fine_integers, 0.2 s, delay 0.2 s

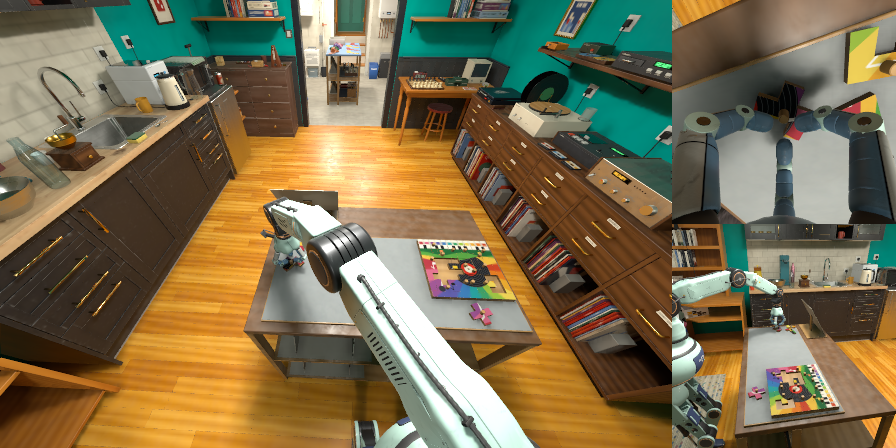R 548 401 847, -1 0 -100, 67 -75 0, 25, tips 0 -21 132, 18 10 133, -18 11 132. Base. Camera 50 213 1563, 70 2 -72, 3 -100 0
54764,40087,84688,29329,11199,-98,2513,0,-2073,13230,1758,1039,13259,-1758,1064,13216,0,0,0

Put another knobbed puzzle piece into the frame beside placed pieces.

54817,40269,84040,29345,11212,-16,2374,0,-1819,13230,1551,890,13262,-1560,919,13213,4,-15,0
